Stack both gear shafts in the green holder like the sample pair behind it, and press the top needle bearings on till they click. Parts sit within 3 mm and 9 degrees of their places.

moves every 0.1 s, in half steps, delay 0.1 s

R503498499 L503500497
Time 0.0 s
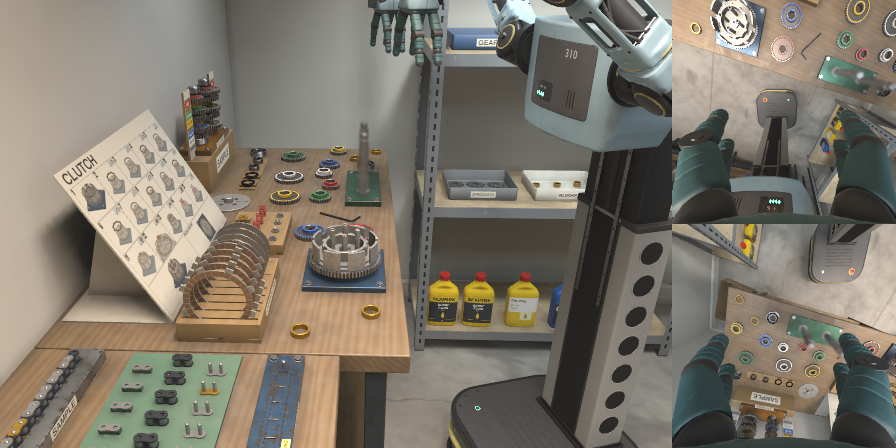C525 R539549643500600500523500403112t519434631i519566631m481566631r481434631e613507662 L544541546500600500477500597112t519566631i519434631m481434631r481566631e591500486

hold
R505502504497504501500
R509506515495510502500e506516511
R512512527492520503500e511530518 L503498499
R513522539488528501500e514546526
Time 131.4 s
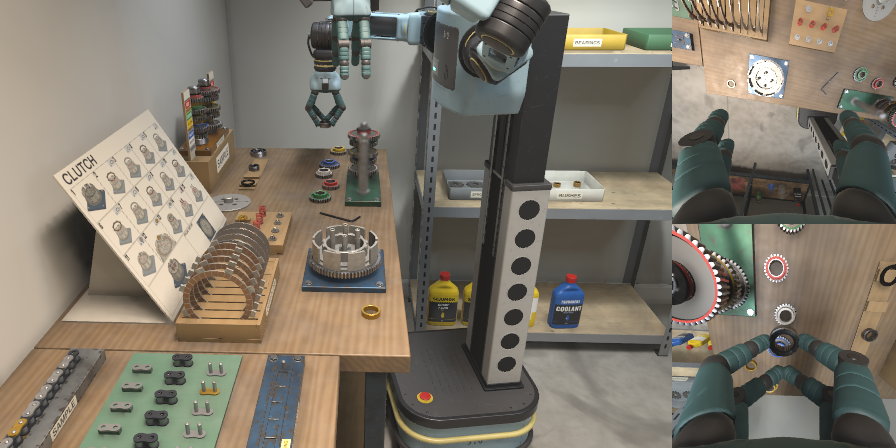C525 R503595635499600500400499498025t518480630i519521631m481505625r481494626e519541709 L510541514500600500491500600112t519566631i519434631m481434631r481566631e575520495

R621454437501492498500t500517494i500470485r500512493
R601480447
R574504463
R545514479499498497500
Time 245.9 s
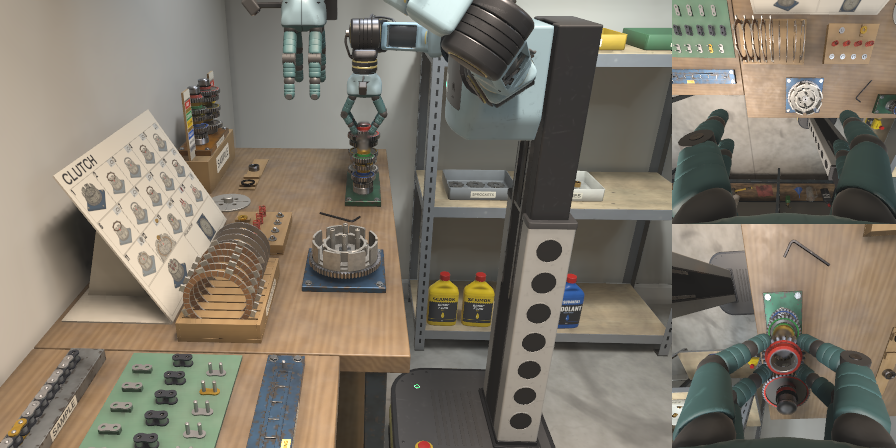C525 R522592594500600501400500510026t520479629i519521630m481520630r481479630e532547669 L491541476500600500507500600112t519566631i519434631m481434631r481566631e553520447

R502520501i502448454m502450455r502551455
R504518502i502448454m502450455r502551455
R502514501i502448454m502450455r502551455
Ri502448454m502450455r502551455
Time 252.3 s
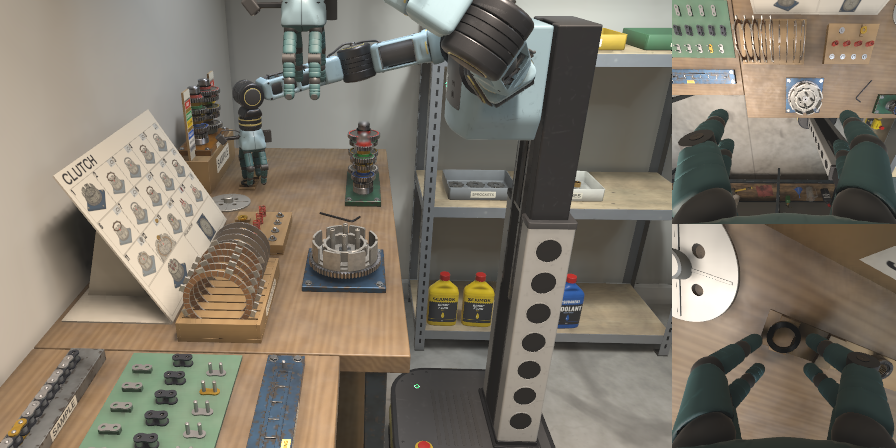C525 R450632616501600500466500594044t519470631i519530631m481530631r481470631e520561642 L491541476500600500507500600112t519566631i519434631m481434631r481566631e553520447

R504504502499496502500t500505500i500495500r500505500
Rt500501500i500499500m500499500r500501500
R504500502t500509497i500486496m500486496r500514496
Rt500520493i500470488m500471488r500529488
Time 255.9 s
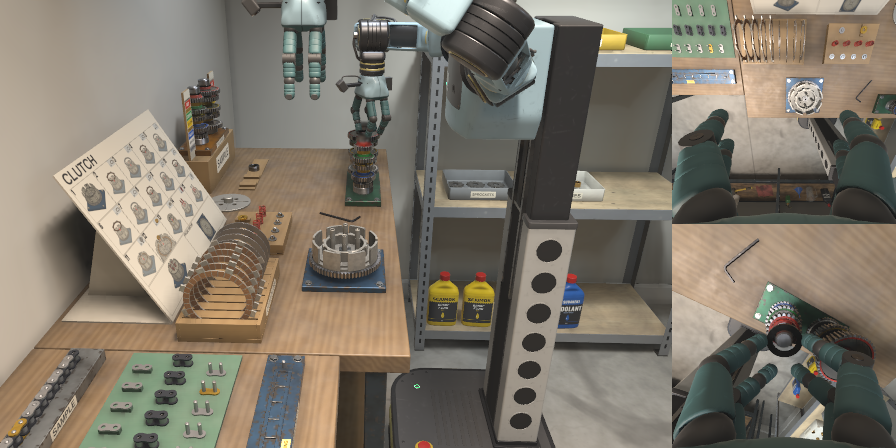C525 R526594595499600501459499591033t519476631i519525631m481516629r481484629e533547670 L491541476500600500507500600112t519566631i519434631m481434631r481566631e553520447

Rt500503499i500495499m500504501r500496501
hold
Rt500502499i500495499m500503500
Ri500496499r500498500
Rt500503500i500494499m500501500r500500499
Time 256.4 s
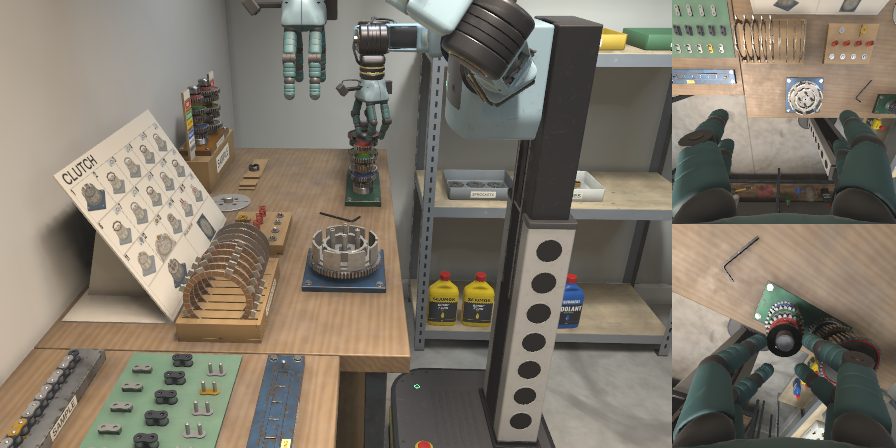C525 R526595595500600500459499591034t519475631i519526631m481521630r481480630e533548670 L491541476500600500507500600112t519566631i519434631m481434631r481566631e553520447

R502504501502500496500t500506499i500490498m500495499r500504499
R502508501502500495500t500510497i500485495m500490497r500510497
R502512501t500510497
R502512501t500507498i500488497m500497499r500503499
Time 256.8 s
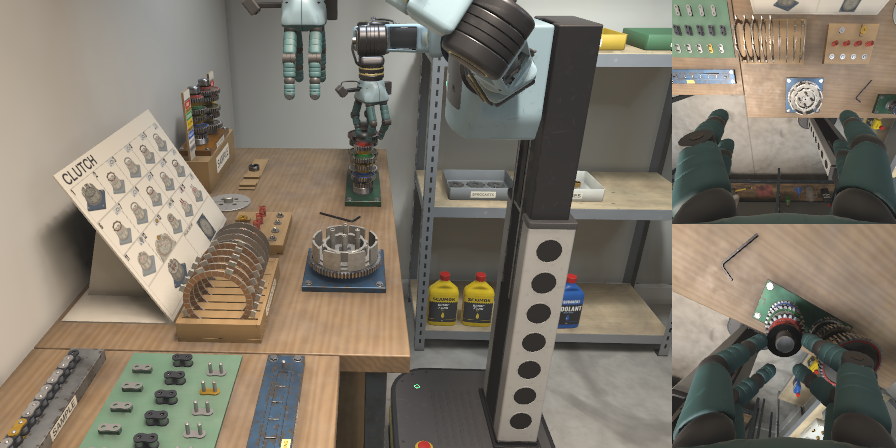C525 R526596595502600501459499591032t519477631i519525631m481514628r481487628e533548670 L491541476500600500507500600112t519566631i519434631m481434631r481566631e553520447

R501508503t500505499i500491498m500503501r500497501
R501504503t500504499i500492498m500505502r500495502
R502502501t500503500i500494499m500506502r500494502
R504502500
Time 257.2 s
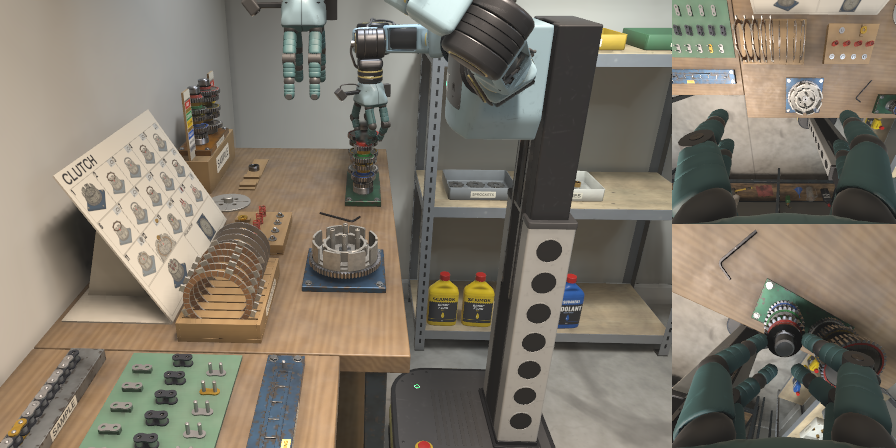C525 R526597595502600502459499591034t519476631i519526631m481517629r481483630e533549670 L491541476500600500507500600112t519566631i519434631m481434631r481566631e553520447

R505500502i500495499m500504501r500496501
R505500504t500503499
R503502503i500496499
R502504501m500502500r500498500
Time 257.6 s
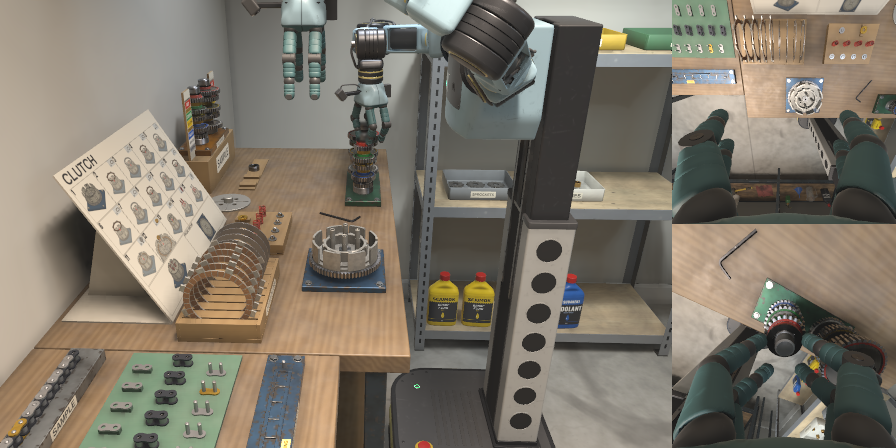C525 R526597595502600502459499591034t519476631i519526631m481521630r481480630e533549670 L491541476500600500507500600112t519566631i519434631m481434631r481566631e553520447

Rt500504499i500494499m500499500r500501500
Rt500506499i500489498m500495499r500505499
Rt500508498i500486497m500492498r500508498
hold
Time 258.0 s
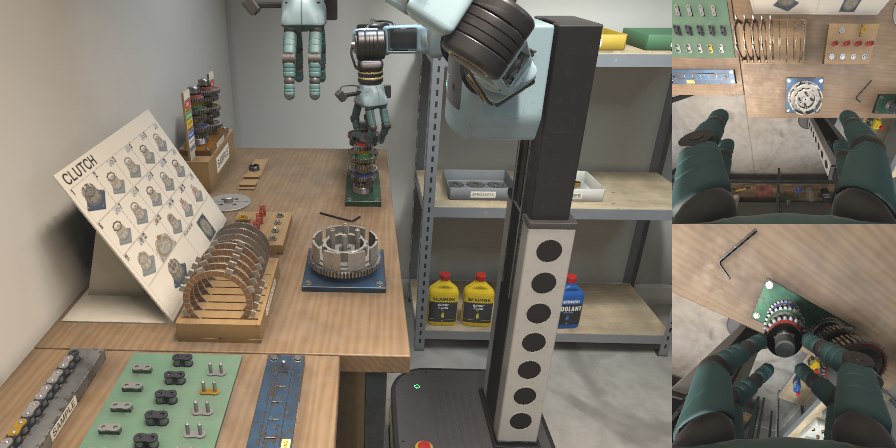C525 R526598595502600502459499591033t519476631i519525631m481517630r481483630e533549670 L491541476500600500507500600112t519566631i519434631m481434631r481566631e553520447

Rt500507498i500490497m500498499r500502499
Rt500505499i500492498m500502501r500497501
Rt500503500i500495499m500503501r500497501
Rt500501500i500498500m500501500r500499500
R501500503t500499500i500501500
Rt500497500i500503500m500501500r500499500
Rt500495500i500505500m500504500r500496500
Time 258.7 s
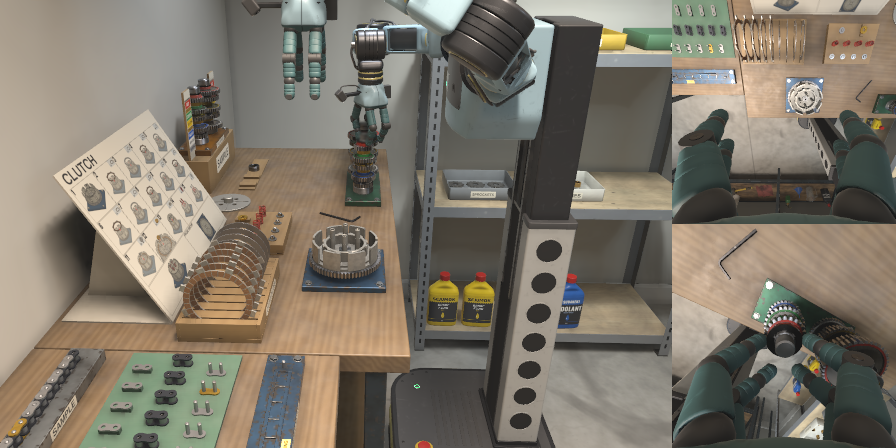C525 R526598595502600502459499591037t519474631i519527632m481516629r481484629e533549670 L491541476500600500507500600112t519566631i519434631m481434631r481566631e553520447

Rt500492499i500507499m500512501r500488501
Rt500496500i500503500m500512502r500487502
Rm500510502
Ri500499500m500506501r500494501
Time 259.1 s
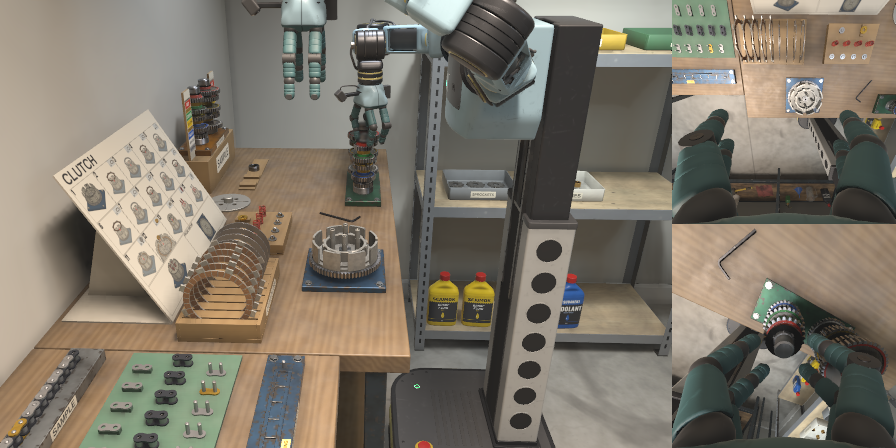C525 R526598595502600502459499591047t519468631i519532631m481527631r481472631e533549670 L491541476500600500507500600112t519566631i519434631m481434631r481566631e553520447

hold
R502500501m500502500r500498500
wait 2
R504480502499500502500t500503499i500495499m500495499r500505499
R503458503496500505500t500511497i500483496m500483496r500517496
